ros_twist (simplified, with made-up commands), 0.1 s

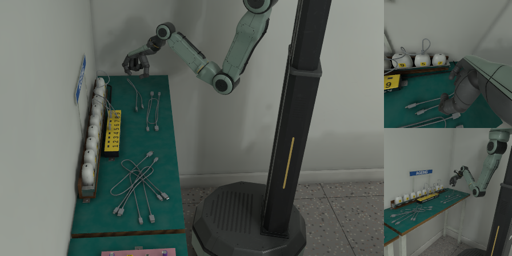R 607 -93 118, 6 30 -95, 93 -37 -6, 28, tips 22 21 133, 22 85 131, 8 52 89, -13 48 80. Base. Camera 91 1732 1114, 11 -82 -56, -99 -16 4

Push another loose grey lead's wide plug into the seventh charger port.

twist: {linear: {x: -0.028, y: 0.133, z: -0.140}, angular: {x: 0.00, y: 0.09, z: 1.03}}
gripper: {position: 0.016}
thumb: {thumb_x: -0.001, thumb_y: 0.034, thumb_z: 0.005}
index: {index_x: 0.004, index_y: -0.040, index_z: 0.004}
middle: {middle_x: 0.000, middle_y: 0.000, middle_z: 0.000}
ring: {ring_x: 0.000, ring_y: 0.000, ring_z: 0.000}
cmd_vel: {linear: {x: 0.000, y: 0.000}, angular: {z: 0.00}}
